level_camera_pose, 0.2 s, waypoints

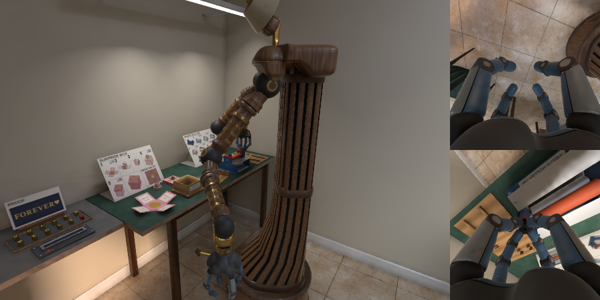R 163 672 2190, -1 100 0, -90 -1 43, 20, tips 0 -19 177, 20 -1 177, 2 20 177, -20 1 177. L -2 829 814, 0 100 0, -44 0 90, 59, tips 0 40 179, 39 0 179, 0 -39 179, -39 0 179. Base. Camera 826, 0 30 95, 100 0 0
R541668798499600500410499543020t500500500i500500500m500500500r500500500 L499707453500600500456500590059t500500500i500500500m500500500r500500500 B500500500

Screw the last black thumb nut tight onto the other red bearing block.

R541668798500600500440500580005t500517489i476502484m498475484r525498484 L500707453500600500456500590059i501500500
